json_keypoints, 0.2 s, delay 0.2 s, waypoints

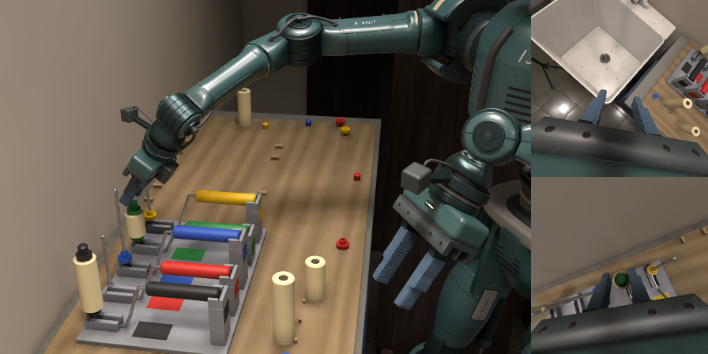R 701 -288 146, 42 -35 -84, -64 -77 0, 30. L 479 298 283, 54 0 -84, 0 -100 -1, 44. Base. Camera 852 896 807, -29 -83 -48, -94 34 -2
{"right": {"points": [650.9, -245.9, 247.1, 717.0, -268.9, 146.5, 684.8, -307.1, 146.5]}, "left": {"points": [413.6, 298.1, 383.8, 478.6, 266.3, 282.8, 478.8, 330.3, 283.2]}, "base": [0.0, 0.0, 0.000]}

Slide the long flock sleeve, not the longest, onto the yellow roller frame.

{"right": {"points": [649.3, -250.1, 291.3, 724.1, -262.1, 190.4, 673.8, -321.8, 190.4]}, "left": {"points": [413.8, 298.4, 383.1, 478.9, 266.0, 282.4, 479.6, 330.0, 282.6]}}
